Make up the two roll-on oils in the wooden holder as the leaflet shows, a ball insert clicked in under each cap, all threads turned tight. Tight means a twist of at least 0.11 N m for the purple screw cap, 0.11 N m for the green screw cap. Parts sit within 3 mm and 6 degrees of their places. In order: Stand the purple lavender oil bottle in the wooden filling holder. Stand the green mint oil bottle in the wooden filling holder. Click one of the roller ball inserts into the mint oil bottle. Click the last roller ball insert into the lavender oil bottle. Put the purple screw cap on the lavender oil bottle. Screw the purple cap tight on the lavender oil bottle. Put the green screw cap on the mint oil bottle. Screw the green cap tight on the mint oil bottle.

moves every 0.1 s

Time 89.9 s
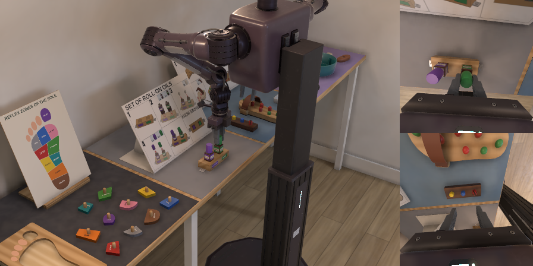C531 R546767781485597479582500443046e619664811 L513782711500600500556500583026e451670703

hold
hold
L500499499500498500500
L500498499500490500500
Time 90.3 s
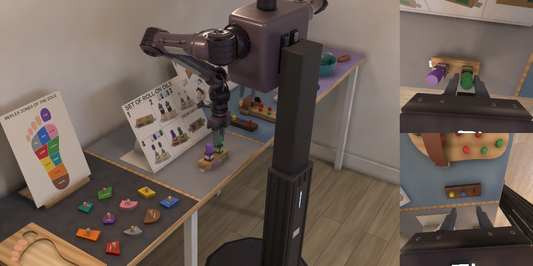C531 R546767781485597479582500443046e619664811 L513783711500600500555500583035e452671704

L501497498500478500500
L501497498500463500500
L500499499500452500500
L500500499500448500500
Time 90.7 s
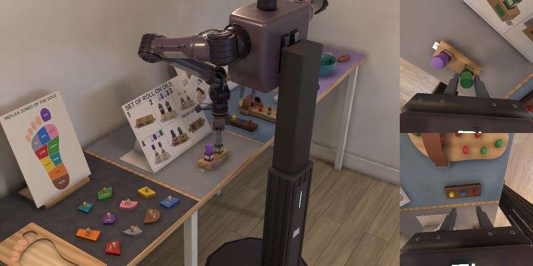C531 R546767781485597479582500443046e619664811 L513782711500600499496501600035e449675699

L500500499500447500500
L500500499500446500500
L500500498501446500500
L501500498501446500500
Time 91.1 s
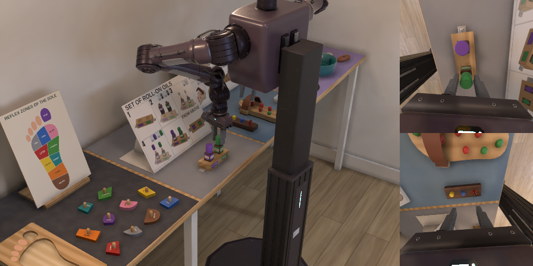C531 R546767781485597479582500443046e619664811 L513782711501600500424501565035e447682691

L501500499500447500500
L500500499500447500500
L500500499500446501500
L500500499500446501500
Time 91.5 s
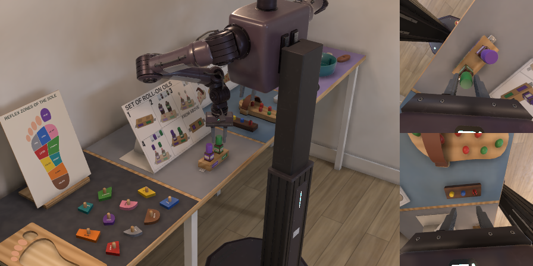C531 R546767781485597479582500443046e619664811 L513782711500600500401500488035e447689685

L500500499500446500500
L500500498501447500500e500504494
L500500498501447501500e500499502
L500499499500446500500e500498503
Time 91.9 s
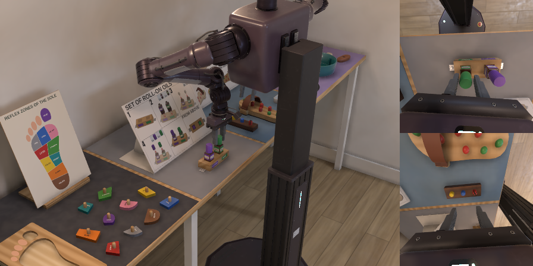C531 R546767781485597479582500443046e619663811 L513783711500600501442500419035e448692682

L500500499500446500500e500500501
L500500499500447500500e500498502
L500500499500446500500e500499501
L500499499500446500500e500499502
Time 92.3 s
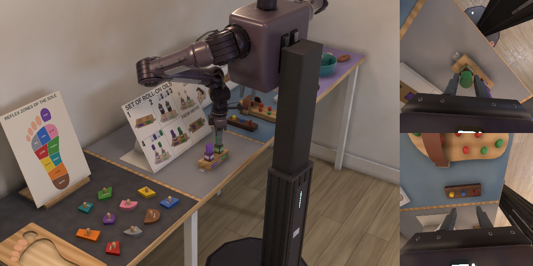C531 R546767781485597479582500443046e619663811 L513783711500600500520500402035e448692683

L500499498500446500500e500499501
L500500498500446500500e500498502
L501500498500448500500e500499501
L501500499500459500500
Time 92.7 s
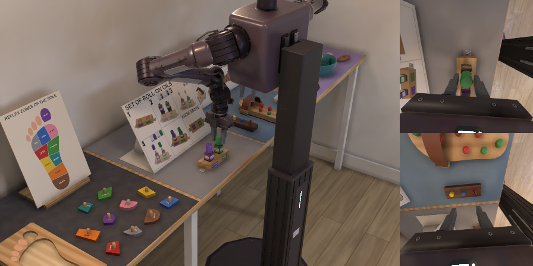C531 R546767781485597479582500443046e619664811 L513782711500600500584500445035e448692683

L500500499500472500495e501500500
L499500498500485500500
L500499499
hold
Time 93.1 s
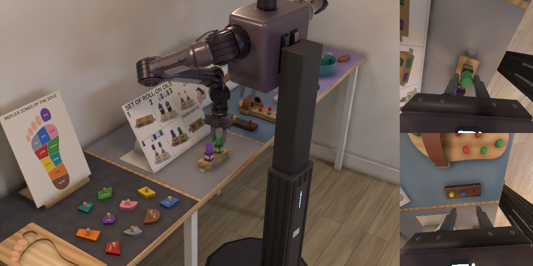C531 R546767781485597479582500443046e619663811 L513782711500600500593500463032e448692683

hold
L500500498500500500495
hold
L500500498500500500495
hold
L500500499500500500495
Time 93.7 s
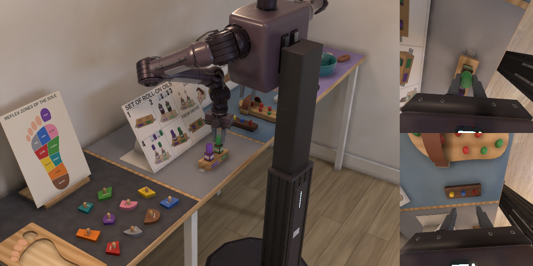C531 R546767781485597479582500443046e619663811 L513782711500600500593500463026e448692683

L500500499500502500500
L500500499500511500500
L500501498500522500500e499492508
L500501498500536500500
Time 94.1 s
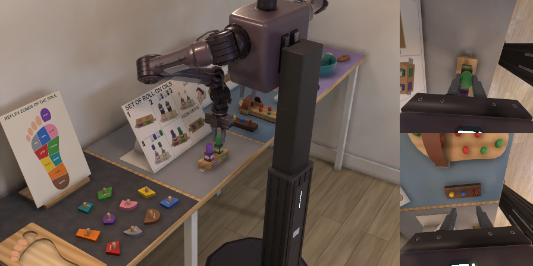C531 R546767781485597479582500443046e619664811 L513783711500600500581500441026e448690685

L500501499500548500500
L500501499500553500500
L500501498500554500500e501485514
L500501498500554500500
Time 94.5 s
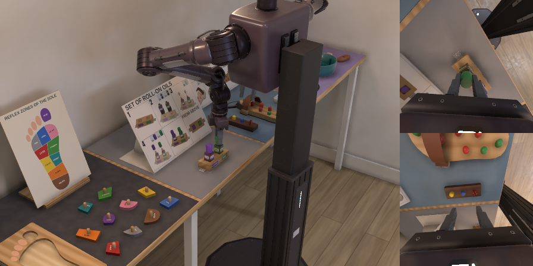C531 R546767781485597479582500443046e619664811 L513783711499600500514500401026e448685690

L501501498500554500500
L501501498500554500500e503483516
L501501498500554500500
L500501498500554500500
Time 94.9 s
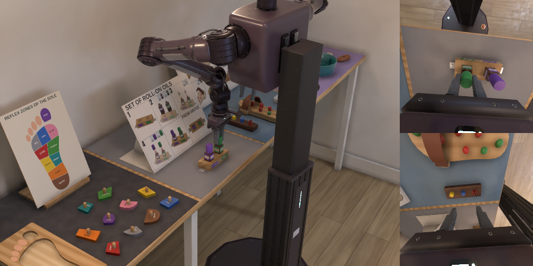C531 R546767781485597479582500443046e619663811 L513783711500600501437501423026e449678697

L500501497500554500500e503489509
L500501497500554500500e501494504
L500501497499554500500e500500500
L500501497499554500500e500500500
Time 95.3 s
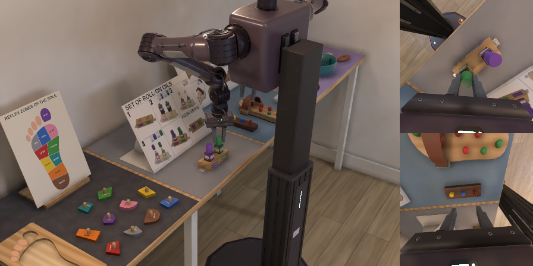C531 R546767781485597479582500443046e619664811 L513783711500600501400501494026e449675699

L500501497500554500500e500500500
L500501497500554500500e500501499
L499501497499554500500e501499501
L499501497499555500500e500501499
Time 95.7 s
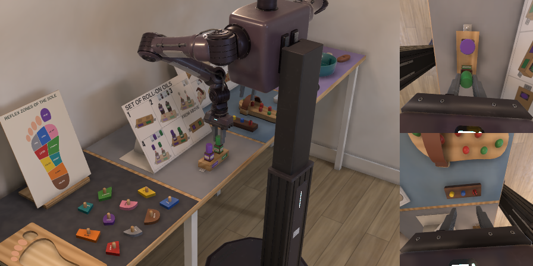C531 R546767781485597479582500443046e619663811 L513783711501600500428501570026e449674699

L499501497500554501500e501501501
L499501497500553501500e500501501
L499501497499554501500e502499504
L499501498499554501500e502498505
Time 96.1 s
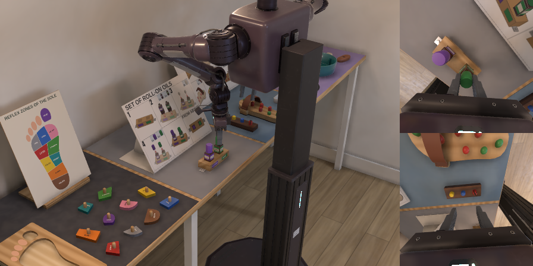C531 R546767781485597479582500443046e619663811 L513783711501600500503500600026e450675699

L499501498500552500500
L499501498500542500500
L499501498500530501500
L499501498500515501500
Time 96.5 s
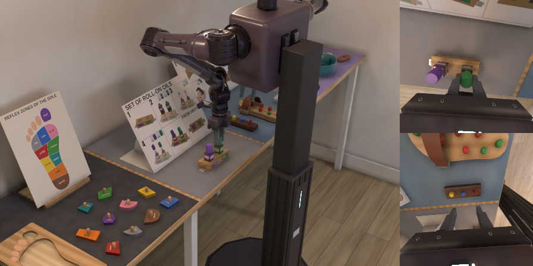C531 R546767781485597479582500443046e619663811 L513783711500600500555500583026e452671703

hold
L499501498500501500500
hold
hold
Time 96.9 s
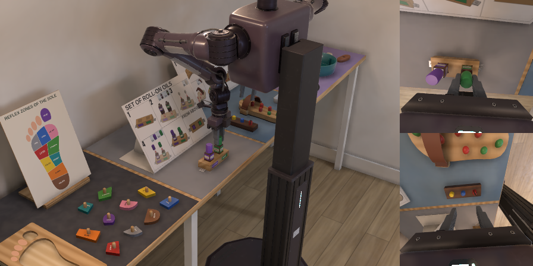C531 R546767781485597479582500443046e619663811 L513783711501600500557500582026e452670703

L499501498500499501510
L499501498500499501509
hold
hold
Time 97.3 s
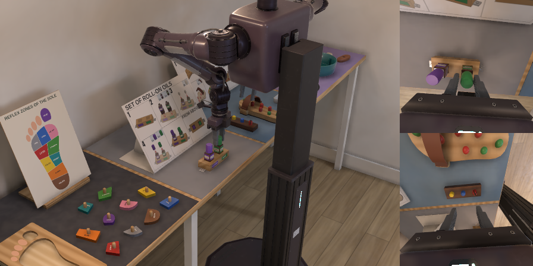C531 R546767781485597479582500443046e619663811 L513783711500600499557500582036e452671704

L500500499500500500500
hold
L501499499500498500500
L500499499500489500500
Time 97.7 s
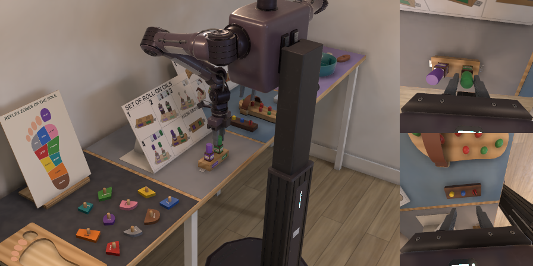C531 R546767781485597479582500443046e619663811 L513783711500600499556500583035e452671704

L500499499500478500500
L500499499500463500500
L500500498500452500500
L500500498500448500500
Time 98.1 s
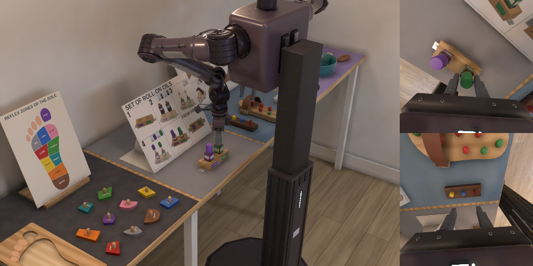C531 R546767781485597479582500443046e619663811 L513783711501600499496501600035e449675699

L500500499501446501500
L501500499500446501500
L501499499500447500500
L500499499501447500500
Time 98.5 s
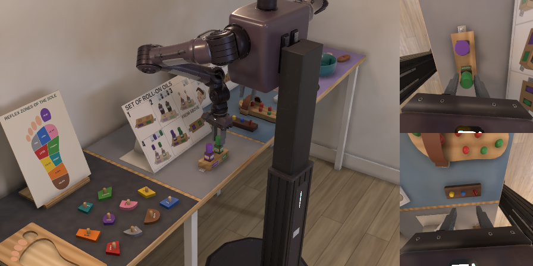C531 R546767781485597479582500443046e619663811 L513783711501600499431501572035e447683691

L500500499501447500500
L500500498500446500500
L500500498500446500500
L501500499500447500500
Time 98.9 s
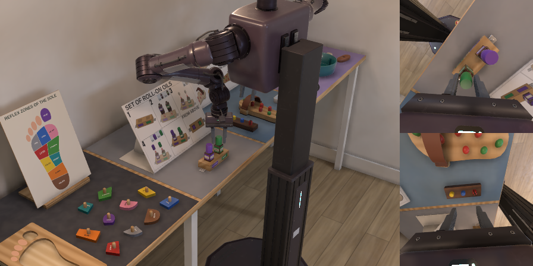C531 R546767781485597479582500443046e619663811 L513783711501600500401501488035e447690684

L500500499500447501500
L500500499500446501500e502509493
L500500499500446500500e500500500
L500500499500447500500e500499501
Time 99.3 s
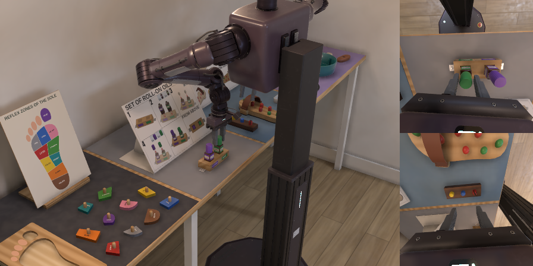C531 R546767781485597479582500443046e619663811 L513783711500600500442500419035e448693681

L500499499500447500500e500499502
L500499498500446500500e500499501
L501500498500446501500e500499503
L501500499500446501500e500497506
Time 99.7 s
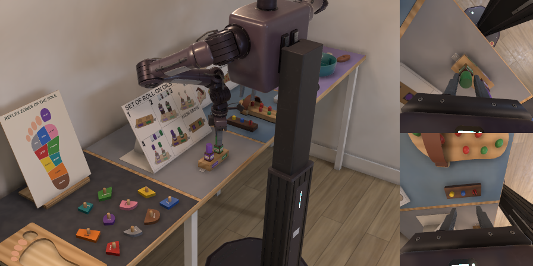C531 R546767781485597479582500443046e619663811 L513783711499600500521500402035e448693682

L500500499500447500500e499497503
L500499499500447500500e499498501
L500499498500448500500e500498501
L500500498501458500500
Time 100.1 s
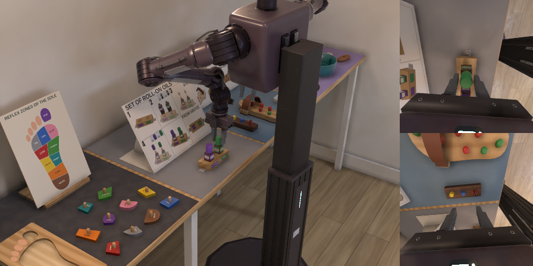C531 R546767781485597479582500443046e619663811 L513783711500600499579500439035e448692683

L500500498500471500500
L500500499500485500500
L500500499
hold
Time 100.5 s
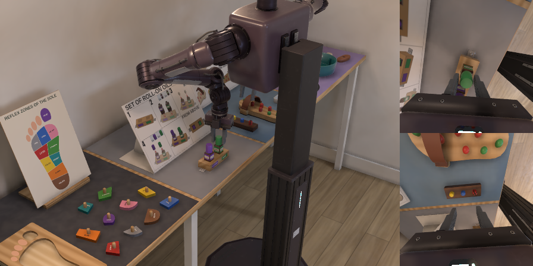C531 R546767781485597479582500443046e619663811 L513783711500600500593500463035e448694681

L500499499500500500495
hold
hold
hold
hold
